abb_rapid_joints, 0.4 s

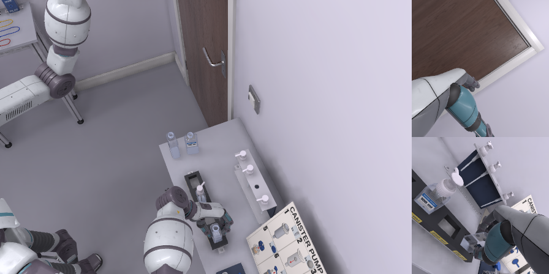R joints 82 71 -98 118 29 -85 72, 566 -474 84, -16 -42 -89, 93 -37 1, 27, tips 21 34 153, 33 81 154, 8 81 154. L joints 76 13 -11 95 46 -66 86, 822 49 769, 30 -96 0, -96 -30 -2, 119, tips 21 14 152, 30 -130 154, 6 -130 154. Torso joints 556. Camera 312 -803 1458, 31 41 -86, 75 -66 -5
T_ROB_R: MoveAbsJ [82.0,70.9,-98.0,117.7,28.8,-84.7,72.5], vmax, fine, tool0;
T_ROB_R: g_MoveTo 26.9;
T_ROB_R: Set_thumb [21.1,34.0,152.9];
T_ROB_R: Set_index [33.4,81.3,154.5];
T_ROB_R: Set_middle [8.5,81.3,154.4];
T_ROB_L: MoveAbsJ [76.4,12.5,-10.9,95.1,46.0,-65.9,86.4], vmax, fine, tool0;
T_ROB_L: g_MoveTo 119.0;
T_ROB_L: Set_thumb [21.4,13.5,151.9];
T_ROB_L: Set_index [29.9,-129.6,153.6];
T_ROB_L: Set_middle [5.8,-130.1,154.5];
Set_torso [555.6];

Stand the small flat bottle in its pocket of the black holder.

T_ROB_R: MoveAbsJ [81.7,70.9,-98.0,117.5,28.5,-84.5,72.7], vmax, fine, tool0;
T_ROB_R: g_MoveTo 11.4;
T_ROB_R: Set_thumb [22.9,55.1,146.9];
T_ROB_R: Set_index [32.0,70.2,151.6];
T_ROB_R: Set_middle [8.4,70.2,150.2];
T_ROB_L: MoveAbsJ [76.4,12.5,-10.9,95.0,46.0,-65.8,86.4], vmax, fine, tool0;
T_ROB_L: Set_thumb [21.3,13.5,151.9];
